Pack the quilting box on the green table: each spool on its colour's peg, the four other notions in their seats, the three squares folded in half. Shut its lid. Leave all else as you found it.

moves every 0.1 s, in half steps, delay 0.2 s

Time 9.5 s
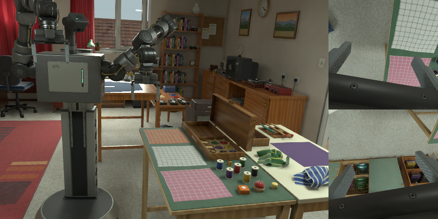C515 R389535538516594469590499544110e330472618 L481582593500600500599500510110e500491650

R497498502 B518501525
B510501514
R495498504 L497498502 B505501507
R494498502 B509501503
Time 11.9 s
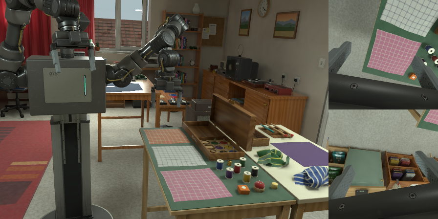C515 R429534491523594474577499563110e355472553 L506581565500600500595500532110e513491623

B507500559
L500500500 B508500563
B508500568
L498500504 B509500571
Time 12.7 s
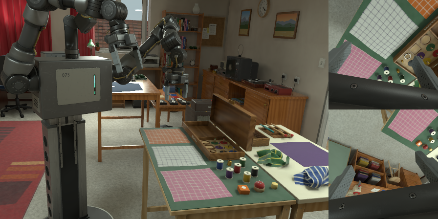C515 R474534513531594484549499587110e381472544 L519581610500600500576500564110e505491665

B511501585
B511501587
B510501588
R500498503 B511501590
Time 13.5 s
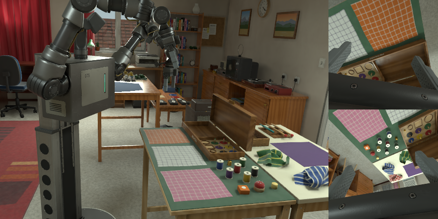C515 R517534565535594501501499600110e420472547 L509581671500600500536500593110e470491713

B511501588
B511501585
B511501584
B510501581
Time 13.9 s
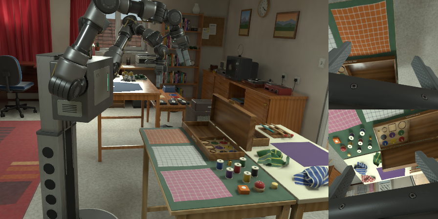C515 R527534598534594510476499597110e438472556 L492581699500600500511500599110e444491729

L500500497 B510501579
B509501576
B509501571
R500500497 B508501569
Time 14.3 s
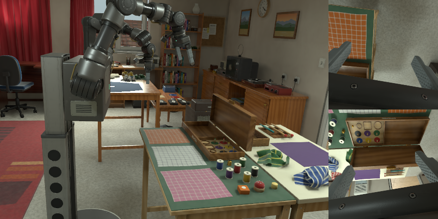C515 R529534629531594517454499589110e452472568 L472581719500600500488500599110e417491737

B508501564
R500500497 B507501559
B507501554
B506501550
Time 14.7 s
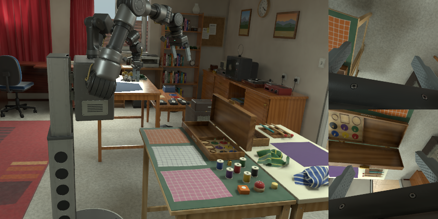C515 R525534655527594523437499578110e462472580 L451581732500600500469500595110e394491739

L502498499 B505501545
B505501539
B504501534
R500500497 L502500499 B503501527
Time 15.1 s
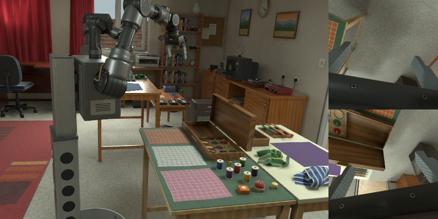C515 R519534672523594526427499569110e467472590 L435581739500600500456500590110e376491738

B502501522
R502498496 B502501516
L503500498 B501501510
L502500499
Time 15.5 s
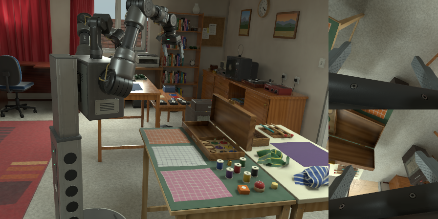C515 R515534681521594528422499563110e469472596 L427581742500600500449500586110e367491736

hold
hold
hold
hold
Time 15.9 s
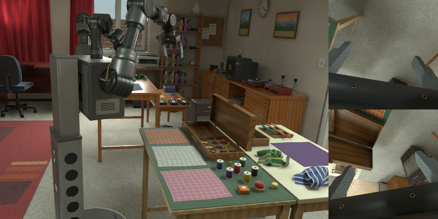C515 R514534682521594528422499562110e470472597 L425581742500600500448500585110e365491736

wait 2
B500500500
hold
R502500499501502502500
R503500498502506503500
R508500497504512505500
R509502496506518505500
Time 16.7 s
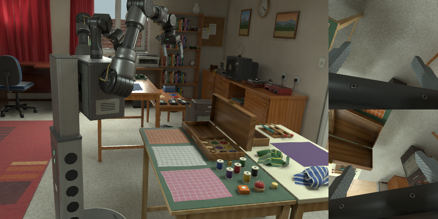C515 R514534682521594528422499562110e470472597 L425581742500600500448500585110e365491735

R512502496509522509500
R515502494511528512500
R519502491512532513500
R522504489513538515500
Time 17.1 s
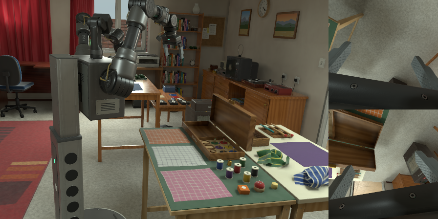C515 R516535682520593530429493570110e472472596 L425581742500600500448500585110e365491735

R525506490513542518500e524500485
R526506488514546519500
R529506486516552523500
R531508485518556524500
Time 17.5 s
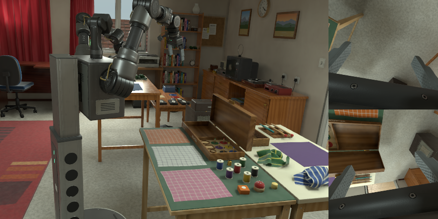C515 R520535680519593533448481583110e477472593 L425581742500600500448500585110e365491735

R536510481519560526500
R539512479518564529500e542506472
R541514478520568530500e542508469
R542516477519572533500e546510469
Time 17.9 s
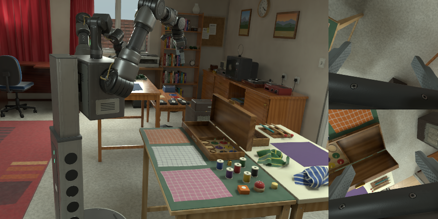C515 R525537677517591537485465593110e484472588 L425581742500600500448500585110e365491736

R544518473520576535500e550512464
R546520469520580537500e552514462
R549524465521582539500e552518460
R550526464521586542500e553522457
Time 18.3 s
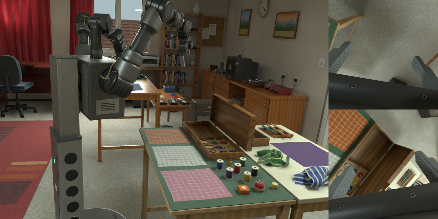C515 R535540672516590542542456579110e496475581 L425581742500600500448500585110e365491736

R551528461521588542500e553524457
R551530458522590544500e553526454
R550534454520590545500
R551538448521594546500
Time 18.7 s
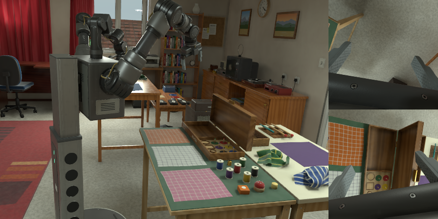C515 R543545666516588544583464542110e503478574 L425581742500600500448500585110e365491735

R552540445519594546500
R550542444520596547500
R549544442520598547500
R547548439521598546500
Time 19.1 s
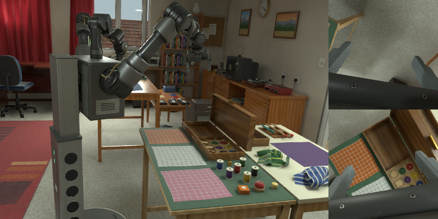C515 R554552655518587546596494474110e516486562 L425581742500600500448500585110e365491735

R546550434520600547500e538540447
R544552431520600547500
R541552428519600546500
R537554426519598543500
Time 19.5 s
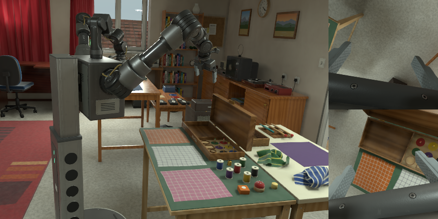C515 R562560645521586546565523428110e522492554 L425581742500600500448500585110e365491735

R535554425519598540500
R532556422519598540500
R530556422519598540500
R526556420518596539500
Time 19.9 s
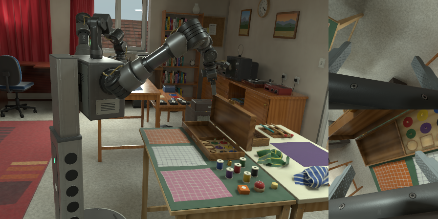C515 R569571631524587543500544410110e528501544 L425581742500600500448500585110e365491735

R523556419519594536500
R520556419518592534500e514556445
R516554419518590531500e511556447
R512550422516588528500e506550451
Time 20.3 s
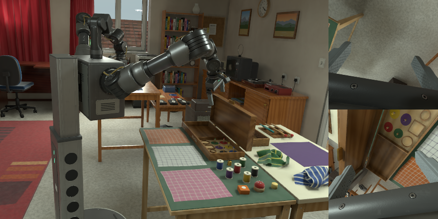C515 R574581616527589537437546437110e532510533 L425581742500600500448500585110e365491735

R510550421516586525500e502546452
R506548424515584524500e499542454
R505546425515580521500e497544455
R503544426514578519500e495542456
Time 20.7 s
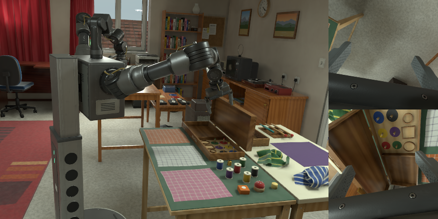C515 R577591601530590531407535489110e533520523 L425581742500600500448500585110e365491735

R500540428513572518500e493538460
R497538431512570516500e492536461
R496536434512566513500
R495532439511562512500
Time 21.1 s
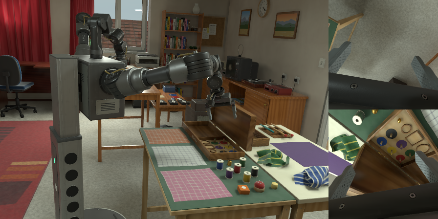C515 R577600587532592524411521540110e532528515 L425581742500600500448500585110e365491736

R495530442510558510500
R493528446509554509500
R494526450509548506500
R494522455508544504500
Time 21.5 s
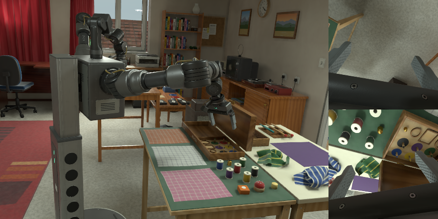C515 R576606575533593517434510574110e530534508 L425581742500600500448500585110e365491735

R492518459505538504500
R493516463505534504500
R495514469505530504500
R494512475504524502500
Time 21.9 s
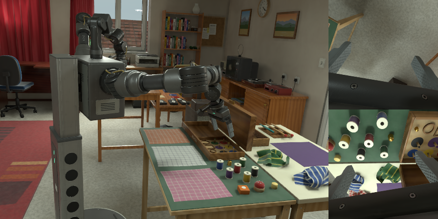C515 R575611565534593511461503592110e527539502 L425581742500600500448500585110e365491735

R496508481503518500500
R497506485501514502500e498512494
R499504491501510502500
hold
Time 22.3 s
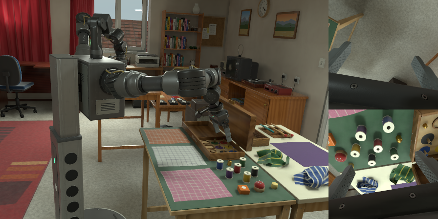C515 R574613560535593508475500597110e526541500 L425581742500600500448500585110e365491735

hold
hold
R496526508500500500486
R496554515500500497472
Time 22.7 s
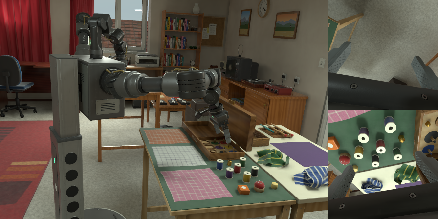C515 R574614560534594508479500598110e526542500 L425581742500600500448500585110e365491735

R494574519
R495574521500498497464
R493572520500498497500
R493572520502500496479
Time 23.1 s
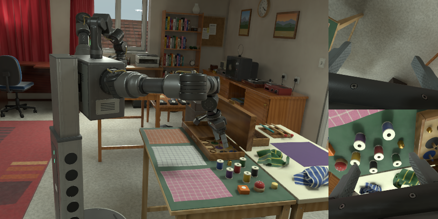C515 R573623562535593507479500598082e528545502 L425581742500600500448500585110e365491735

R493572520502500496500
R494568519e515518521
R497544512
R499518506
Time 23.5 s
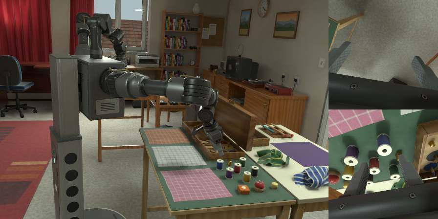C515 R572637566537592508478500598054e531550505 L425581742500600500448500585110e365491735

hold
hold
hold
R508518501500500497497
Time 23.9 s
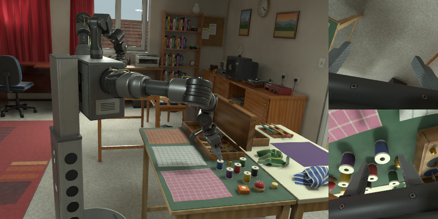C515 R572641568538592508478500598054e533551508 L425581742500600500448500585110e365491735

R517538500500500497494
R522552499
R523550501e504534509
R518542501
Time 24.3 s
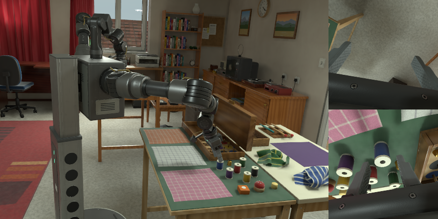C515 R574646568539592508478500598048e533552508 L425581742500600500448500585110e365491735

R514532502
R507518502
hold
hold
